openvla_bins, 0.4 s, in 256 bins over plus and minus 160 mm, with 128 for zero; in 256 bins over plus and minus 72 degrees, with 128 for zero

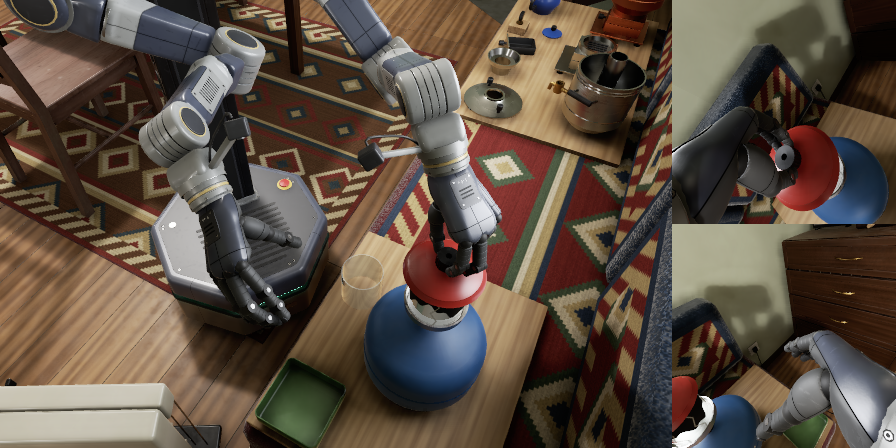R -66 71 666, 71 50 49, -12 77 -62, 96, tips 15 -12 123, 21 106 124, 4 106 125, -13 107 122, -28 104 102. L 160 48 707, 1 63 78, -51 -66 54, 24, tips 13 -26 124, 24 -65 125, 6 -66 125, -10 -42 56, -22 -41 51. Base. Camera 976, -1 -63 -78

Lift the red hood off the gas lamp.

128 128 128 128 128 128 255 128 128 128 128 128 128 128 128 128 128 128 128 128 128 128 128 127 127 127 85 74 25 128 128 128 128 128 128 128 128 128 128 127 127 128 128 128 128 128 128
